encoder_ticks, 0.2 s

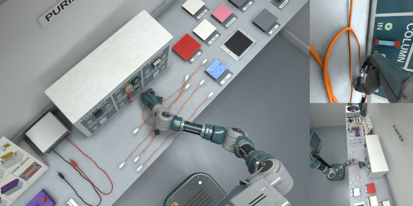R joints 25 16 -40 81 -24 -58 3, 645 -152 4, 36 -68 -64, 88 47 0, 16, tips 17 25 106, 17 69 108, 6 44 74, -10 40 66, -21 39 60. Torso joints 795. Base. Camera 292 161 1483, 20 -19 -96, -66 -76 1
2336,2235,1591,2965,1773,1383,2086,16,17,25,106,17,69,108,6,44,74,-10,40,66,-21,39,60,795,0,0,2048

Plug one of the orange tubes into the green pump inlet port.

2336,2234,1591,2962,1772,1385,2089,12,17,30,106,17,64,108,6,44,75,-10,40,66,-21,39,60,795,0,0,2048
